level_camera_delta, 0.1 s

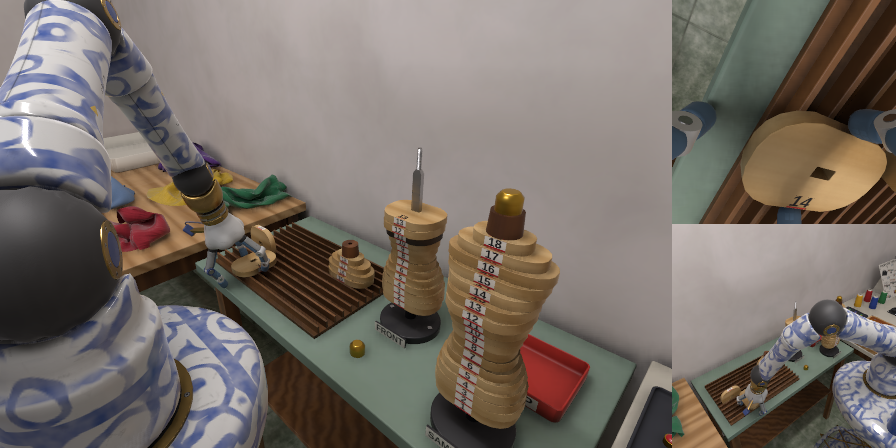R -234 481 769, 21 96 20, 70 -29 65, 91, tips 0 -56 146, 43 29 146, -43 30 146. Base. Camera 1275, -2 44 90, 100 4 0

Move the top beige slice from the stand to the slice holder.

R500500500500500500504t500500500i504499500m496498500 B500500500
